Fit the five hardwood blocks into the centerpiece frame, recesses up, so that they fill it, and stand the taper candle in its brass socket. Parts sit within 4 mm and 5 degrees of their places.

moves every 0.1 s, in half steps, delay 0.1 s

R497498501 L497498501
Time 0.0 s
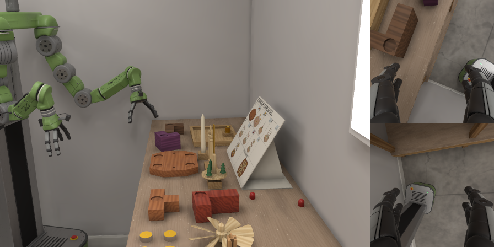C516 R359639662516598514494515401126t518426647i518574647m482574647r482426647e292608697 L441639770521593469406510466126t518574647i518426647m482426647r482574647e358612792

R499492497 L498490499
R500480494 L498476499501502498500
R507470477498496499500 L494464498503510493500
R516470455499490497500 L490458498506522485500
R527468429498486495500 L483456495512538477500
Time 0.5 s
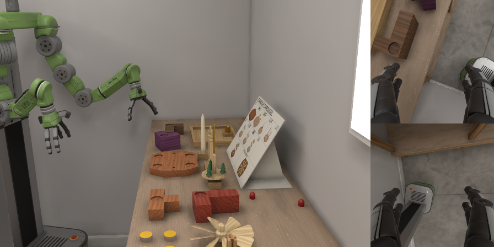C516 R360634659516598514497514401126t518426647i518574647m482574647r482426647e294605695 L441633770523592469405514471126t518574647i518426647m482426647r482574647e359612792

R537464409494482493500 L478454491517548470500
R544456402491474490500 L477454488519554464500
R548448403488466487500e558456433 L476456490522558462500e486504497
R551440417483456482500e548452442 L473460491526558463500e474512494
R552430437479446478500 L473464491528556464500e472512495
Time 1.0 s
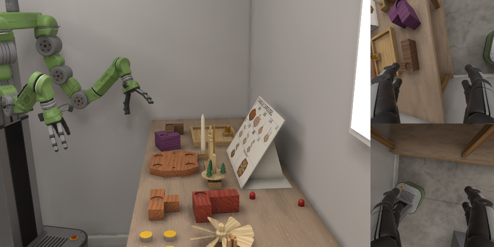C516 R372623635521597513522508403126t518426647i518574647m482574647r482426647e309595680 L436621768537588471413544522126t518574647i518426647m482426647r482574647e354614791

R547428463475440477500 L473464491530554463500e472510495
R541430491472436478500 L473466491530554463500e471510497
R536434512470436477500 L473466491532552463500e471510497
R531436525468438478500 L473466493536552465500e471508497
R525440534467438480500 L473468491538550466500e471506497
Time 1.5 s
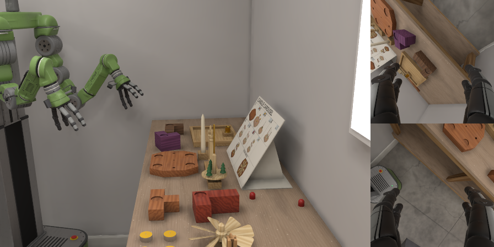C516 R385603630536593504574475437126t518426647i518574647m482574647r482426647e316585674 L429611765554580473461552576126t518574647i518426647m482426647r482574647e343618789

R525442538467438480500 L473468491538550464500e468508498
R524444542466440482500e502502516 L472466489540548465500e468508498
R522444546464442483500e505506515 L470462488542546465500e470506499
R522446548461442484500e507508514 L469462487541542467500e470504499
R522446552460442486500 L468466489537536472500
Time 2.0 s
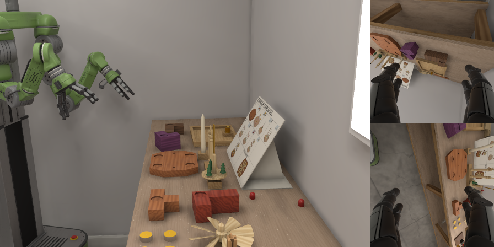C516 R392589640549587498587451492126t518426647i518574647m482574647r482426647e316584677 L422602762566571475509526596126t518574647i518426647m482426647r482574647e336619789

R523446555459444485500e509504515 L473470491531528478500
R524446557456444486500e511506515 L479474494522520483500
R525448560455446488500e514502519 L484482496513512490500
R529446566453448487500e518500520 L490488498507506494500
R536456577453448489500 L494494500
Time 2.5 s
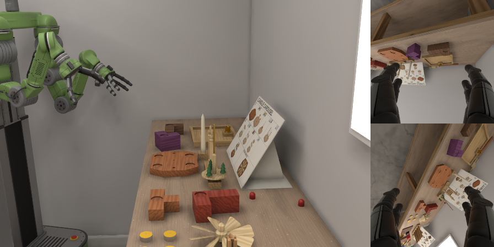C516 R400574657562578492565454561126t518426647i518574647m482574647r482426647e319585683 L417595760573564476531501595126t518574647i518426647m482426647r482574647e332620788

R540470588451450489500
R538504582448452490500 L497498501500500500500
R530550564447454491500
R518582542452458491500 Le481482505
R507592520462468493500
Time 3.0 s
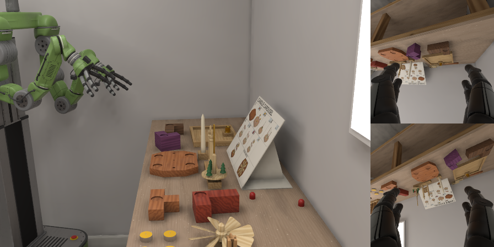C516 R410580675573568487527490596126t518426647i518574647m482574647r482426647e315596693 L417595760573564476532500595126t518574647i518426647m482426647r482574647e332620788

R500580506476480495500
R497560501
R498538499
R498522499
R497512501
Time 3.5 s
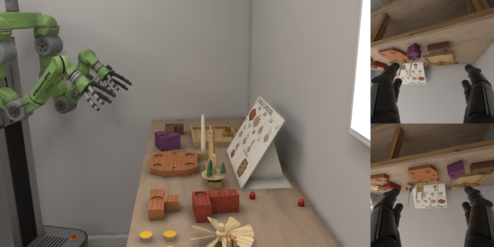C516 R411594676575564486518500598126t518426647i518574647m482574647r482426647e307604695 L417595760573564476532500595126t518574647i518426647m482426647r482574647e332620788

hold
hold
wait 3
R496498500 L497498501
hold
hold
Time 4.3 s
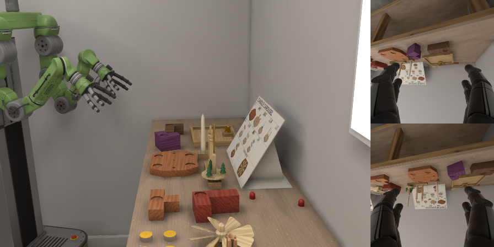C516 R410595676575565486518500598126t518426647i518574647m482574647r482426647e306605695 L417595760573564476532500595126t518574647i518426647m482426647r482574647e332620788

hold
B502500498
B506500494
R500498500 L498500499 B513500488
B519500482
B525500477
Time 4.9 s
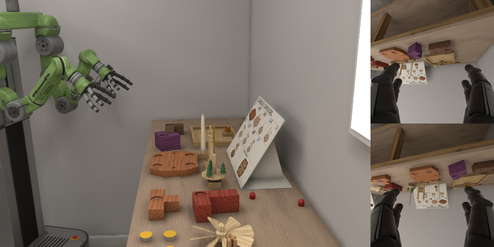C516 R411594673575564485520500598126t518426647i518574647m482574647r482426647e307605694 L418594757573564474533500594126t518574647i518426647m482426647r482574647e335620786

B531500471
B537499466
B542499461
B546499457
B550499454
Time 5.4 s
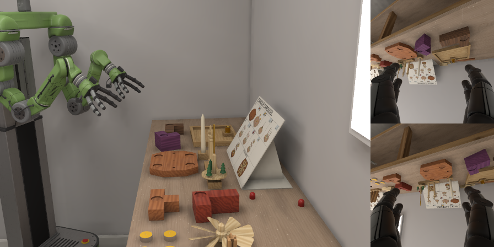C516 R419594651572564475533500595126t518426647i518574647m482574647r482426647e321605684 L438595733568564465545500589126t518574647i518426647m482426647r482574647e362620771

B553498451
B556498448
B558498446
B559498445
B559498444
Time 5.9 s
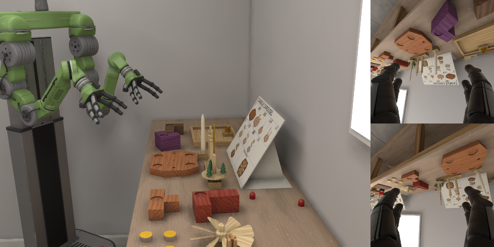C516 R426595621567564463548500588126t518426647i518574647m482574647r482426647e333605672 L458595699561564454560500580126t518574647i518426647m482426647r482574647e387620752

B560498444
B559497445
B557497447
B555498449
B552499452
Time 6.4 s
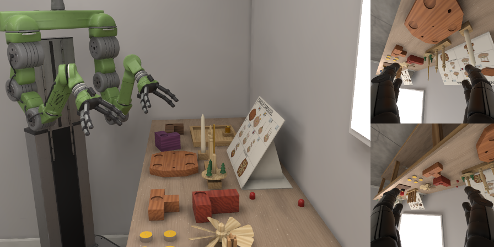C516 R426595583558565450565500576126t518426647i518574647m482574647r482426647e345605653 L474595653550564442575500566126t518574647i518426647m482426647r482574647e415620720

B548499455
B544499459
B540499463
B535499468
B529500473
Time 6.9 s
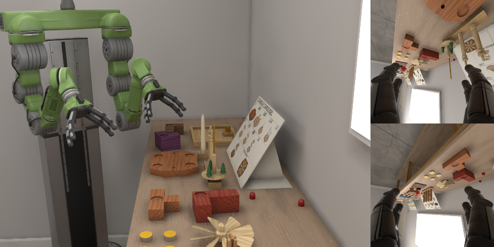C516 R421595554549565441577500564126t518426647i518574647m482574647r482426647e353605636 L480595615540564435585500553126t518574647i518426647m482426647r482574647e432620691

B522500478
B517500484
B511500490
hold
hold
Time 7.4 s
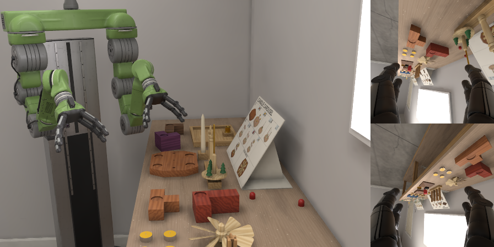C516 R417595541544565438581500558126t518426647i518574647m482574647r482426647e355605628 L480595598535564432589500546126t518574647i518426647m482426647r482574647e439620677

hold
hold
hold
hold
R500498500 L500498500
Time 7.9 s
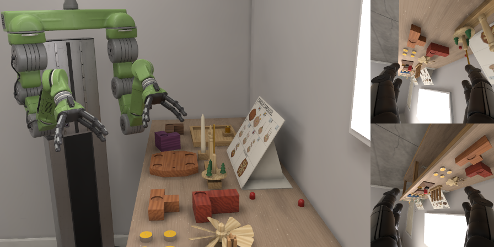C516 R417595542544564438582500558126t518426647i518574647m482574647r482426647e355605628 L480595598535564432589500546126t518574647i518426647m482426647r482574647e439620676

Re504506495 Le506506490
Re506512491 Le509512482
R498498504e508514490 Le511514479
R499500502e506512490 L499498502e510512480
Re505506493 Le507508488
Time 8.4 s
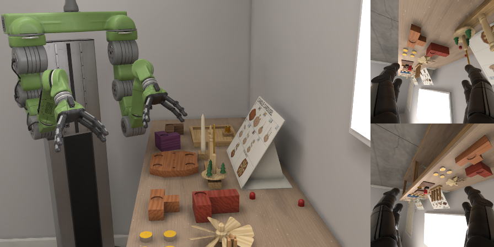C516 R417594542544564438582500558126t518426647i518574647m482574647r482426647e356607627 L480594598535564432589500546126t518574647i518426647m482426647r482574647e440622674

hold
hold
R497498503
hold
Lt500499500i500501500m500501500r500499500
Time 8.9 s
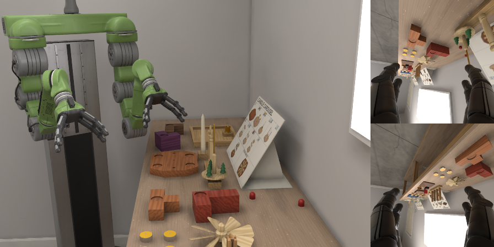C516 R417595542544565438582500558126t518426647i518574647m482574647r482426647e357607626 L480595598535564432589500546126t518574647i518426647m482426647r482574647e441623672

R503496497 L510498508t500498501i500503501m500503501r500497501
R506490491 L524496516501498503500t500491503i500514504m500514504r500486504
R506486490 L545492527502496505500t500497500i500502500m500502500r500498500
R506486491 L566488540501496507500t500494501i500509502m500509502r500491502
R504490495 L584486554503494510500t500504498i500494498m500494498r500506498
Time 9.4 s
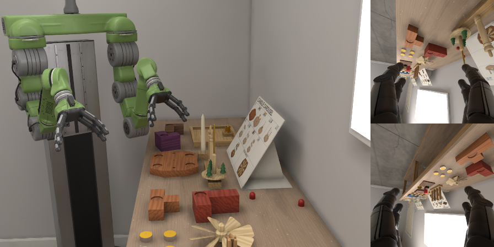C516 R418593540544565438582500558126t518426647i518574647m482574647r482426647e358606624 L485594601535565433588502547117t518568649i518434649m482434649r482566649e444622672

R503494497 L595484565505492513500t500503499i500496498m500496498r500504498
L599482569505488513500
R499496502 L599482570507488516500
L596482572507486516500
L591482574507484516500
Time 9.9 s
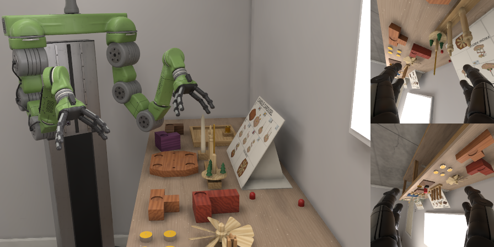C516 R419592539544565438582500558126t518426647i518574647m482574647r482426647e359605622 L511590617531572438584510554125t518571647i518430647m482430647r482570647e460613674

L589482577508484516500
L589482579508484516500
L586480580510482517500
L583482583510480517500
L581482587510478517500
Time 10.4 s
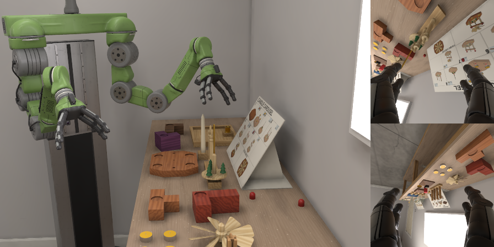C516 R419592539544564438582500558126t518426647i518574647m482574647r482426647e359605622 L538585640525582449571520567125t518571647i518430647m482430647r482570647e473588684

L578482590511478515500
L574480593513478516500
L571480596513478516500
L565480600514478514500
L558482601514478514500
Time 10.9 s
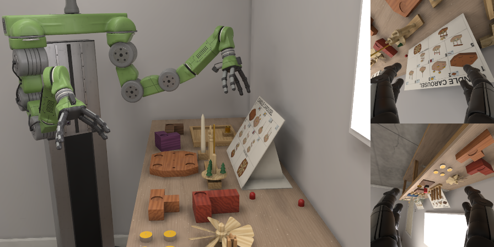C516 R419592539544564438581500558126t518426647i518574647m482574647r482426647e359605622 L559581666518591462553524581125t518571647i518430647m482430647r482570647e486567692

L553480604514476514500
L549480607514476512500
L544486609515478511500
L537496610515480511500
Re501502498 L528526602515480511500e528474533
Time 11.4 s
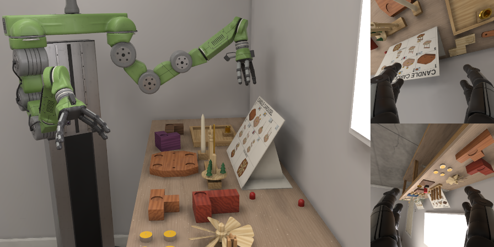C516 R419592539544564438582500558126t518426647i518574647m482574647r482426647e359605622 L573577695511596476532520593125t518571647i518430647m482430647r482570647e498550702

L520562588514480508500e520510525
L514590566515480506500e515546517
Re498498504 L511606548515480506500e512564507
Re498490506 L507614531514480508500e509572499
L504618523515482506500
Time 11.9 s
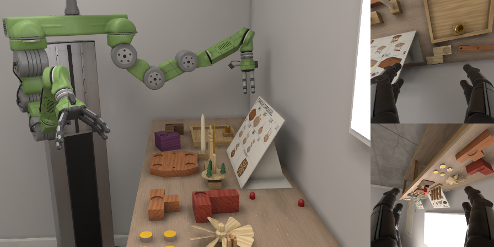C516 R419591539544564438582500558126t518426647i518574647m482574647r482426647e359606622 L577595715505599487515512598125t518571647i518430647m482430647r482570647e501556707

L500624515513484505500
L501622507512486503500
L501616503510488502500
L501610498508490501500
L499588497506494500500
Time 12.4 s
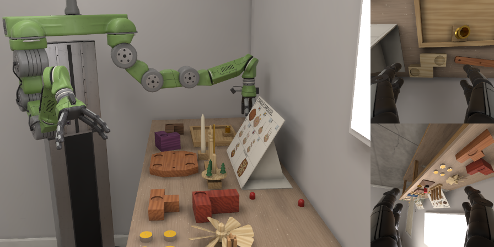C516 R419592539544565438582500558126t518426647i518574647m482574647r482426647e359605622 L578630720500600498499502600125t518571647i518430647m482430647r482570647e502577706

L500566496
L500542496
L497524497
L496512498
hold
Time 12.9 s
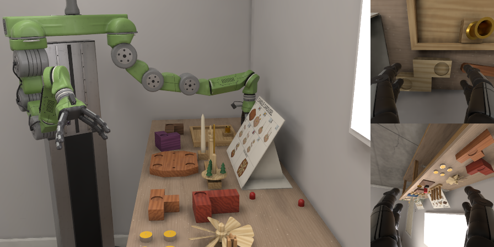C516 R419592539544565438582500558126t518426647i518574647m482574647r482426647e359605622 L578644719499600500498500600125t518571647i518430647m482430647r482570647e502582705

hold
hold
L497498501
R496500500
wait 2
L496510500t500499500i500501500m500501500r500499500
L496526498t500498500i500504501m500504501r500497501
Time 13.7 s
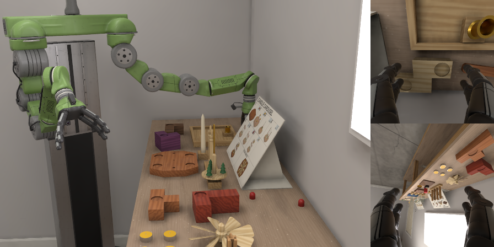C516 R419592539544565438582500558126t518426647i518574647m482574647r482426647e359605623 L578645719500600500498500600125t518571647i518430647m482430647r482570647e502582705

L496536498t500490503i500515504m500515504r500485504
L496538498t500498500i500501500m500501500r500499500
L497532501t500493501i500511502m500511502r500489502
L497520501t500504498i500495498m500495498r500505498
L496508500t500499500i500503500m500503500r500497500
